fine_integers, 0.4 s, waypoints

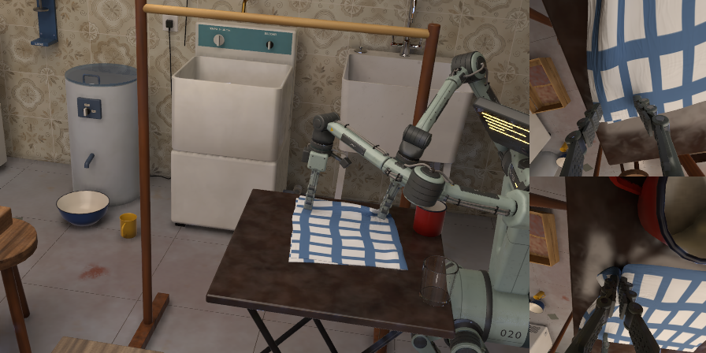R 485 133 800, 24 -1 -97, 0 100 -1, 4. L 698 104 799, 11 -2 -99, 0 100 -2, 60. Camera 584 1843 1664, 13 -90 -42, -98 -17 6
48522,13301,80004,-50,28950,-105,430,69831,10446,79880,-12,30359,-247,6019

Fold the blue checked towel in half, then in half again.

48516,13296,79722,-72,28985,-101,549,69834,10610,79732,0,30374,-210,5234
